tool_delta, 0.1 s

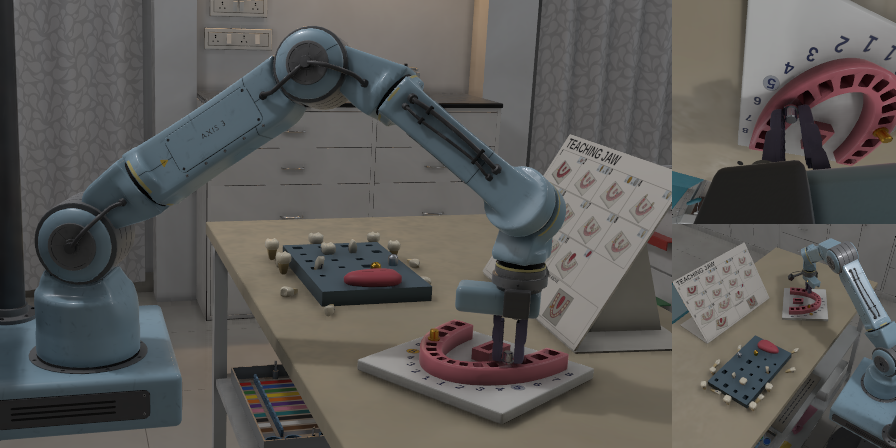R 245 437 1179, 0 100 0, -97 1 24, 15. Base. Camera 494, 1 23 97, 100 -3 0

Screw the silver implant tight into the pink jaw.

R500505501499501555494 B500500500
